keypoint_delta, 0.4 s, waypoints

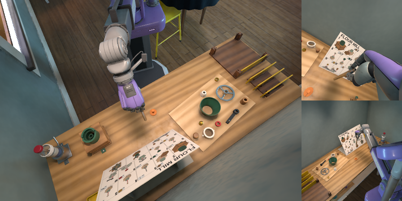R -82 542 225, 1 100 0, 35 0 -93, 0, tips 16 40 122, 17 61 122, 7 32 70, -7 28 64, -17 31 56. Base. Camera 843, -7 91 42, 100 8 0

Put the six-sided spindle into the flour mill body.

R391490470500500505496500495t503516493i502484495m500500501r500500499l501500500 B500500500
